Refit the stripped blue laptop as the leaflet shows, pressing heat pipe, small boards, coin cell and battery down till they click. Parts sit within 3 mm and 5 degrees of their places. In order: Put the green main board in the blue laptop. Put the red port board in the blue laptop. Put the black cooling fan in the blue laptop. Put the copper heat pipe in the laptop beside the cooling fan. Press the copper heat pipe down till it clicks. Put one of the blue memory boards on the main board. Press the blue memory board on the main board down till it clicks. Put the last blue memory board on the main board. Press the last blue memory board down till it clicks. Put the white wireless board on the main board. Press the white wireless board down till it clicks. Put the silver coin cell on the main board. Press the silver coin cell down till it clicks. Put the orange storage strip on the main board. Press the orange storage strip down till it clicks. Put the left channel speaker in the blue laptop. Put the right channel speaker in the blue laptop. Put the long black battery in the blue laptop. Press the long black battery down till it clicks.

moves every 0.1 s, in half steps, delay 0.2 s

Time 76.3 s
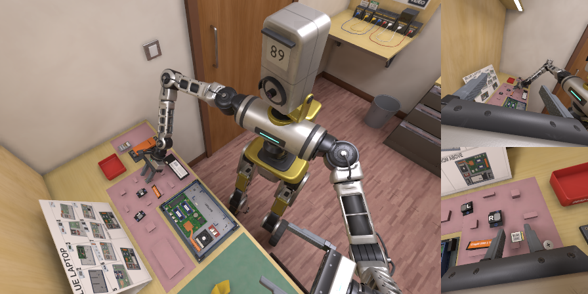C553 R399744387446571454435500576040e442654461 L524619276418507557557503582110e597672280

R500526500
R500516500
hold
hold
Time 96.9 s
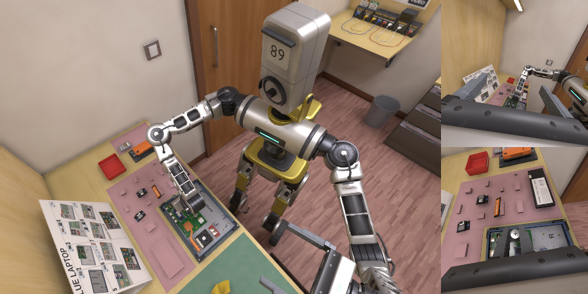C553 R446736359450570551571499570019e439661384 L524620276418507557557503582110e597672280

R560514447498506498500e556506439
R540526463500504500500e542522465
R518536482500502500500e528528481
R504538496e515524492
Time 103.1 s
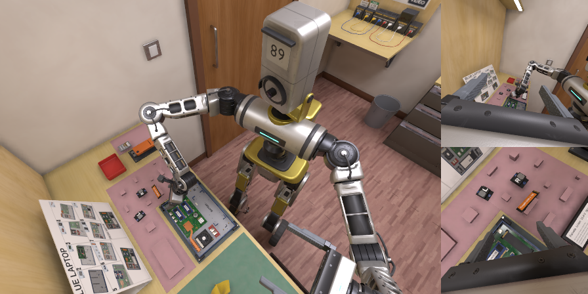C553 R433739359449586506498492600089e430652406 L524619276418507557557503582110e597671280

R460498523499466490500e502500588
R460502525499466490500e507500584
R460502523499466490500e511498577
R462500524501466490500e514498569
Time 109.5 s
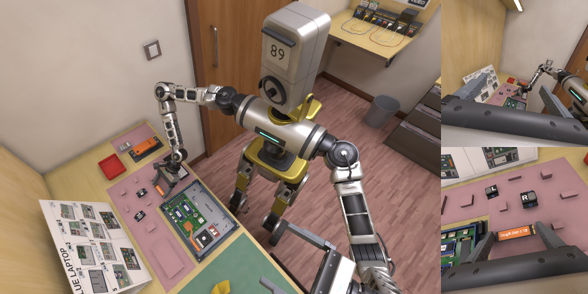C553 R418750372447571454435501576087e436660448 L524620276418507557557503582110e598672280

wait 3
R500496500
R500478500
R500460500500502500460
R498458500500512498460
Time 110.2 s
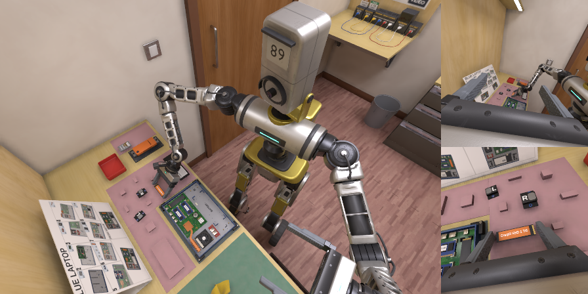C553 R418749372447571454435501576087e436660448 L524620276418507557557503582110e597672280

R496464500500524498460
R496480500500530498478
R496494502500534498500
R498500502500534498500
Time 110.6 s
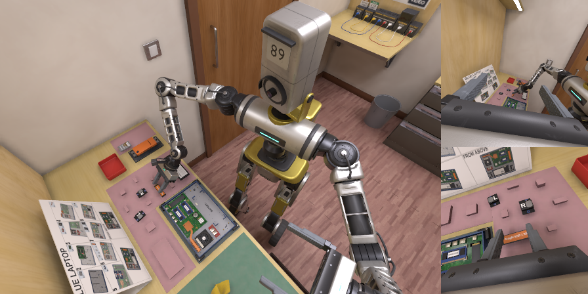C553 R418741372444571459442502582045e437657451 L524619276418507557557503582110e598672280

R498500502502534498500
R496500502502536496500
R496502502500536496500e487506459
R498502502500534498500
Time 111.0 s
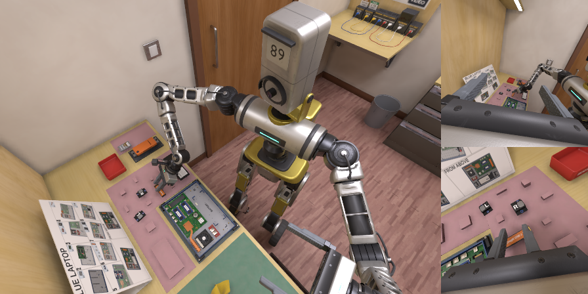C553 R417740373436573474465503594032e434660444 L524620276418507557557503582110e597672280

R498500502500534498500
R498500504500536498500
R498500504502536498500
R500500502502534496500
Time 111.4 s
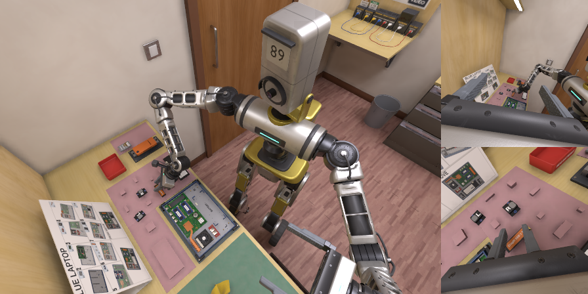C553 R417740373433574491491504600032e432662436 L524620276418507557557503582110e597672280

R500500502500534496500
R500500502500534498500
R500500502500534498500
R502500502500534496500
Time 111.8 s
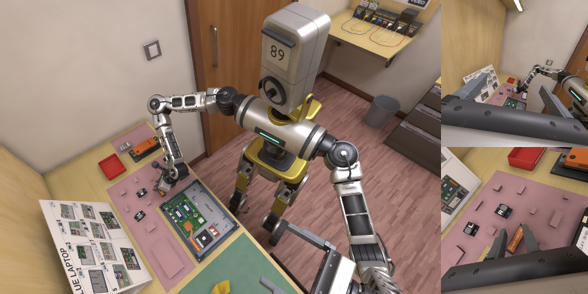C553 R417740374435576510518503598032e431664429 L524620276418507557557503582110e597672280

R502500504502534496500
R502500504502536498500
R502502502500536498500
R502500502500534498500
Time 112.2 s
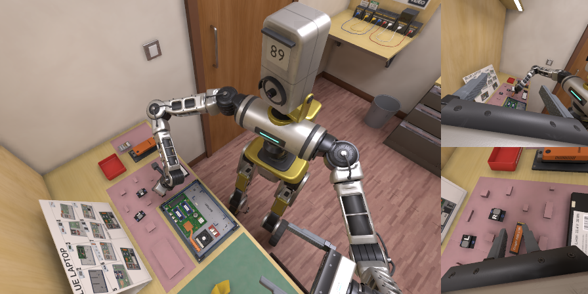C553 R417740375442577526543502590032e431666423 L524620276418507557557503582110e597672280

R502500502500534496500
R502500500500532496500e502500478
R502504500500528498500
R502516500500518500500
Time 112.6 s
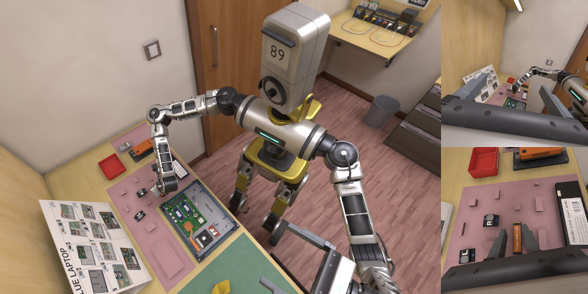C553 R417740375453578540566501575032e432668418 L524620276418507557557503582110e597672280

R500528502
R500520500
R500506500500500500500
hold
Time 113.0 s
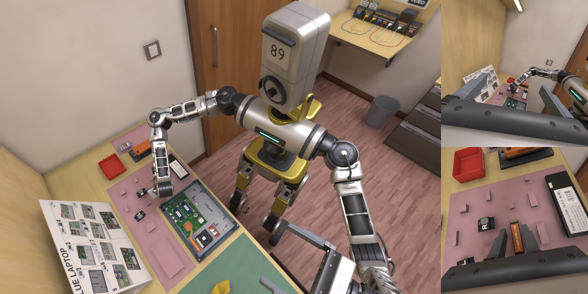C553 R418744375460579547576500565032e432669414 L524620276418507557557503582110e598672281

R500500500
R500502500
R500510498500500498500
R500518498
R500518500
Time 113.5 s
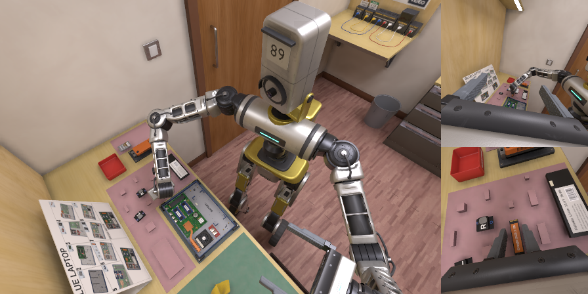C553 R418745375460579547576500565032e432670414 L524620276418507557557503582110e598672281

R500516500
R500510500
hold
hold
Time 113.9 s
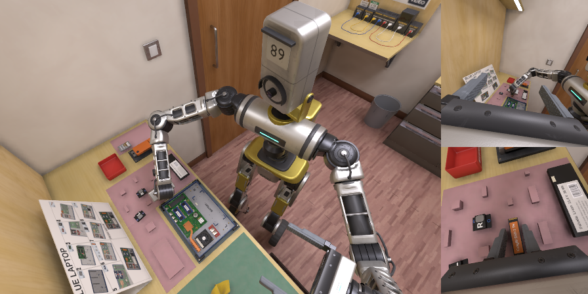C553 R418748375460579547576500565032e433672413 L524620276418507557557503582110e598672281

R500500500500500500486
hold
hold
hold
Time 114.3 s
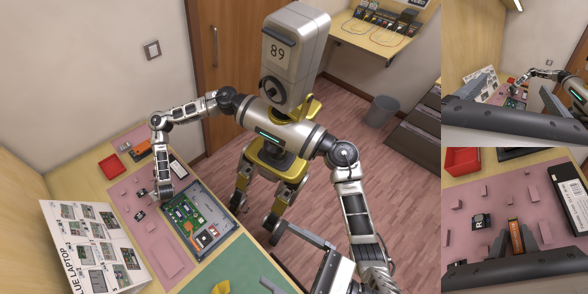C553 R418749375460579547576500565021e433672413 L524620276418507557557503582110e598672281

R500496500500500500496
R500478500
R502458498500498500500
R506454495500488500500
R509462493500478500500
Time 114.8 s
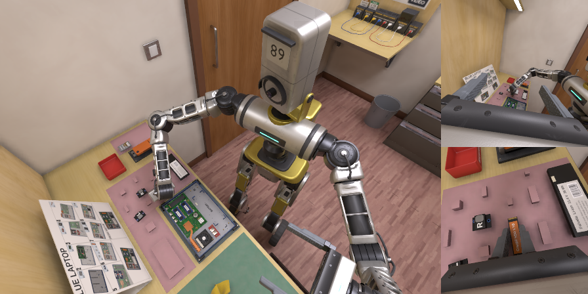C553 R418747375460579547576500565021e433671414 L524620276418507557557503582110e598672281

R511478489502470500500
R513492487502466500500
R515498486500464500500
R515500486500464500500
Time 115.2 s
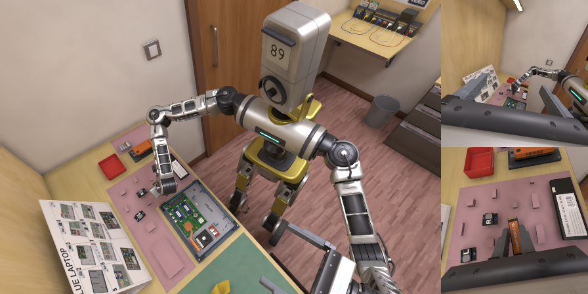C553 R420739373454579540565499576021e432667416 L524619276418507557557503582110e598672281

R517500486500464500500
R517500486500464500500
R517500486500466500500e497490508
R517502486500466500500e497490506
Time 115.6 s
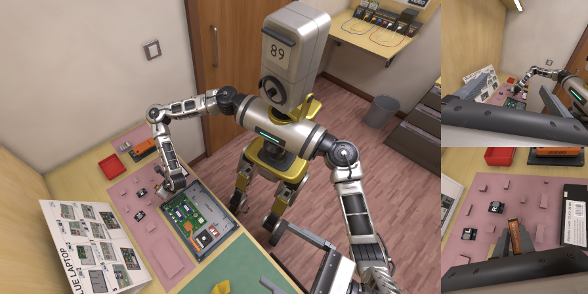C553 R423739370444579526542499591021e431667418 L524620276418507557557503582110e598672281

R516502484500464500500
R516500484500464500500
R519500486500464500500
R519500486500464500500
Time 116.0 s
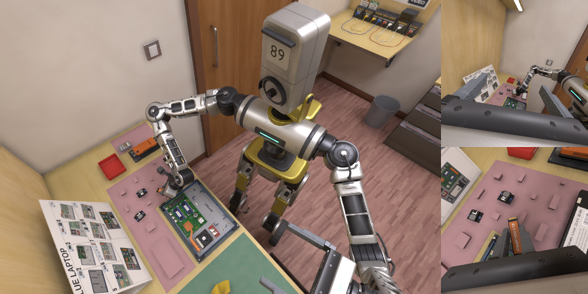C553 R427739367439579510516499599021e431665420 L524620276418507557557503582110e597672280

R519500486500466500500
R519500486500466498500
R519500486500464498500
R519500486498464500500
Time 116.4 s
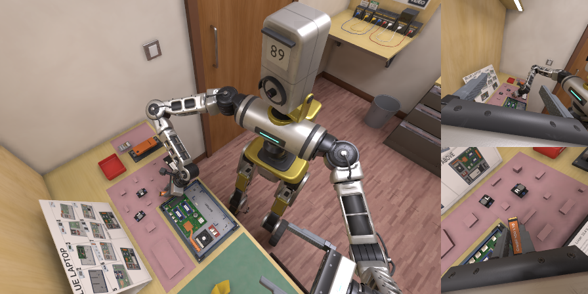C553 R431739364439579494489499599021e431664423 L524620276418507557557503582110e597672280

R521500486498464500500
R521500486500464500500
R521500486500464500500
R521502486500466500500
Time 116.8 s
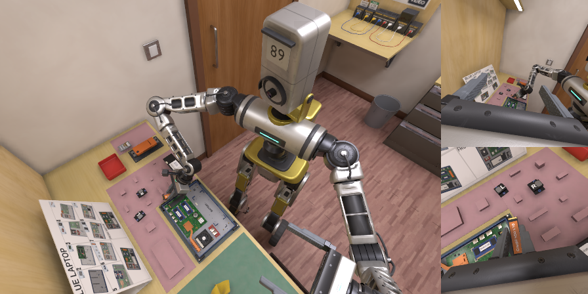C553 R435739361443579477462500593021e431663427 L524620276418507557557503582110e597672280

R519506488500470500500
R515514490500476500500e498494504
R508526495500486500500
R502532498
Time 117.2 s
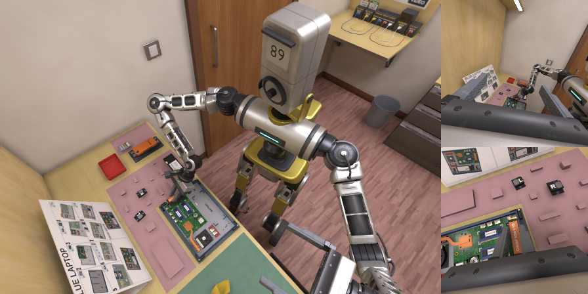C553 R439739357451579463440500580021e431662431 L524620276418507557557503582110e597672280

R502526502
hold
R500502500
hold
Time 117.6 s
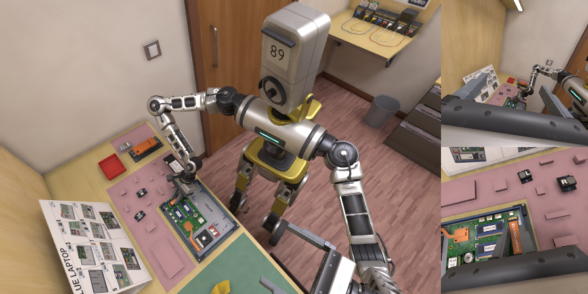C553 R440745357453579460435499576021e431664429 L524620276418507557557503582110e597672280

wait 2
R498504498
R498508498
R500510498
R500510500
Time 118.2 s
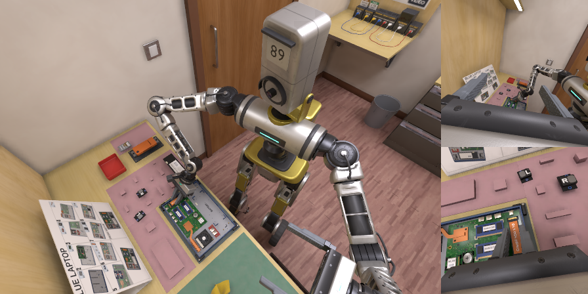C553 R440745357453579460435500576021e431664429 L524620276418507557557503582110e597672280

R500506500
hold
hold
R502504500502500500510
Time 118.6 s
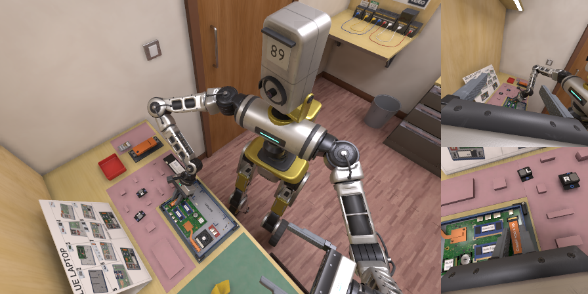C553 R440747356453579460435500576021e431665428 L525619276418507557557504582110e597672280

R502504498502500500504
hold
hold
hold
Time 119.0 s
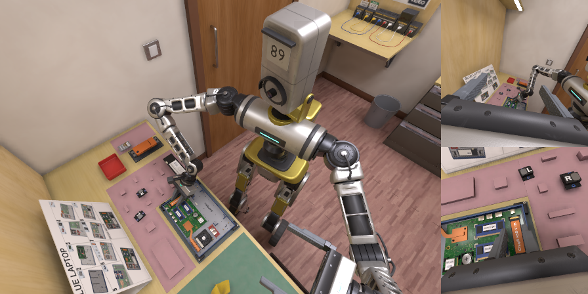C553 R440747356452579461435499576026e431665427 L525620276418507557557503582110e597672280

R500500498
R502494498
R502486498
R502484502498500498500
R501488506
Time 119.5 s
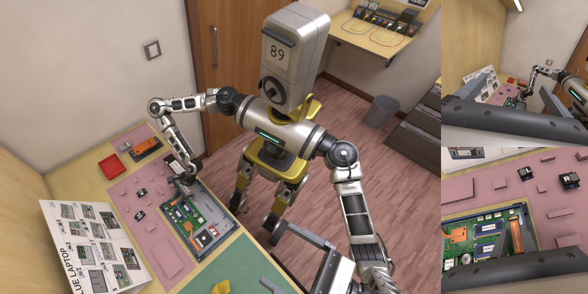C553 R441746356453579461435499576025e431665427 L524620276418507557557503582110e597672280

hold
hold
R500500500500500500482
hold
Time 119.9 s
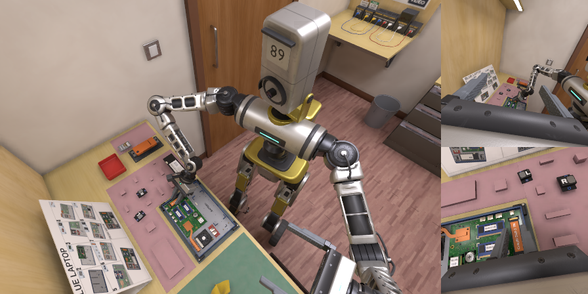C553 R441744357453579460435500576025e431663429 L524619276418507557557503582110e597672280

hold
hold
R500502500
R500508500
R502514502
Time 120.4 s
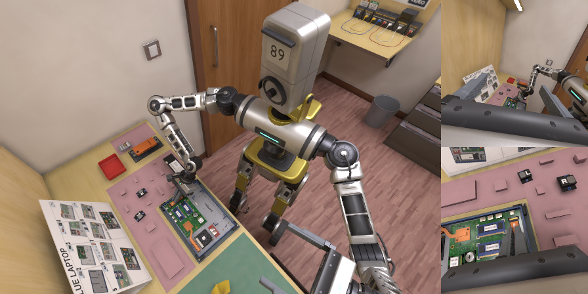C553 R441744357453579460435500576004e431663430 L524620276418507557557503582110e597672280

R502518502
R500518500
R502524502
R502526502
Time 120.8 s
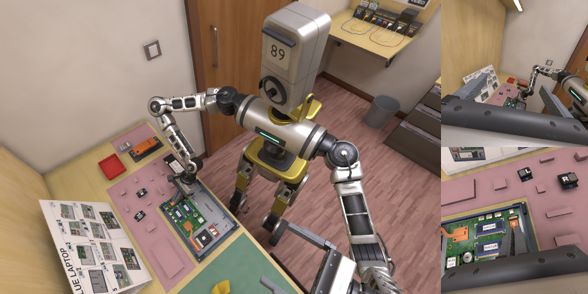C553 R441746357453578460435500576004e431664429 L525619276418507557557504582110e597672280

R502528502
hold
hold
R500506502
R498484500503502494530
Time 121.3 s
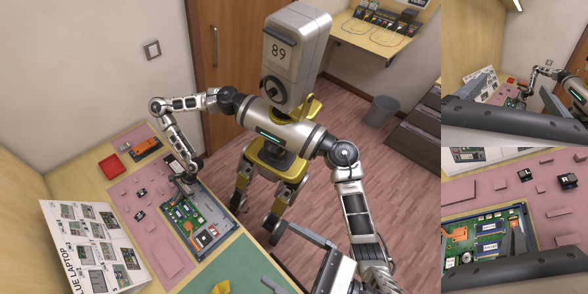C553 R441746357451577459435500576004e432665429 L525619276418507557557504582110e597672280

R487464495502510496500
R477456492500520496500
R469472489501528494500
R462490488501534494500
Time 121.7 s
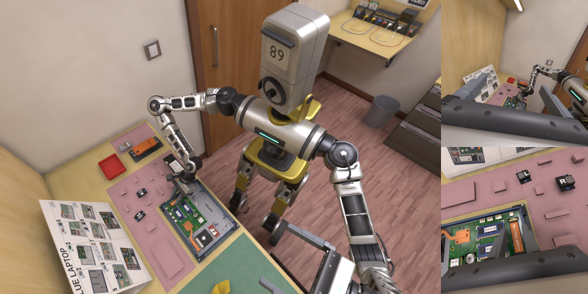C553 R440743357452579462438500578034e431663430 L524620276418507557557503582110e597672280

R460500488499534494500
R461500490499534494500e497494472
R461500490499536492500
R462500488499536492500
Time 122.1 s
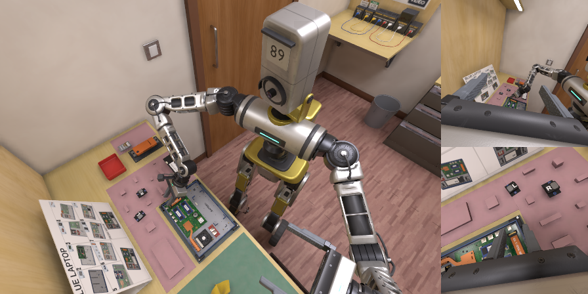C553 R432739354448581474458503591034e431662426 L524619276418507557557503582110e597672280

R463502490501536494500
R463500490501536494500
R463500490499534494500
R462500488499534494500
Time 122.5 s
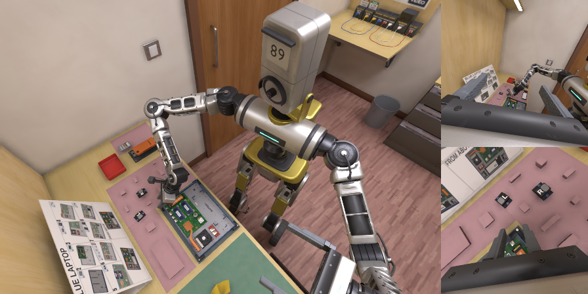C553 R423739352448584488485504599034e430661420 L524619276418507557557503582110e597672280

R464500488499536494500
R465500490499536494500
R465502490501534494500
R464500488501534494500
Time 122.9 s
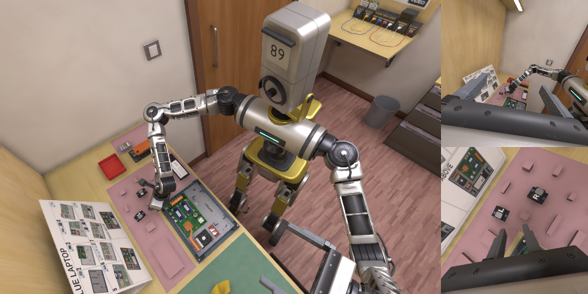C553 R415739350450587502512505599034e431662414 L524619276418507557557503582110e598672280

R464500488499534494500
R465500490499536494500
R465500490499536494500
R466502488499534494500
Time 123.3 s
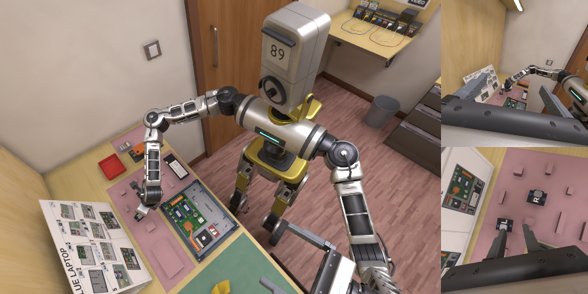C553 R407739347457589515538503592034e432664406 L524620276418507557557503582110e598672280

R471504489499530494500
R475510491500526496500
R485522494500516498500
R496530498
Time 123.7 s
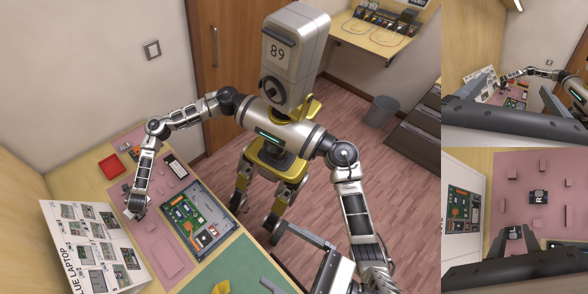C553 R400740345467591524561501580034e434666398 L524620276418507557557503582110e598672280

R500522500
hold
hold
hold
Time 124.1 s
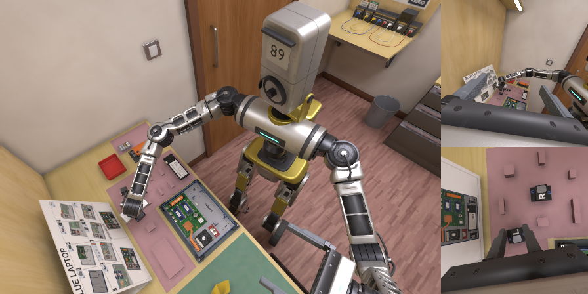C553 R398745344470591527566500575034e437669394 L524620276418507557557503582110e598672280

R500510500
R500520498500502500500
R500524498
R500520500e505504491
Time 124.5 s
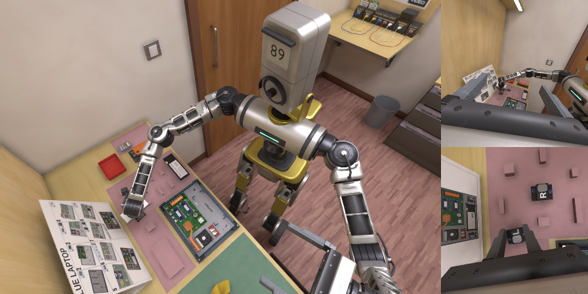C553 R398746344470591527566500575034e437669393 L524619276418507557557503582110e598672280

R500512500
hold
hold
R500500502500500500486
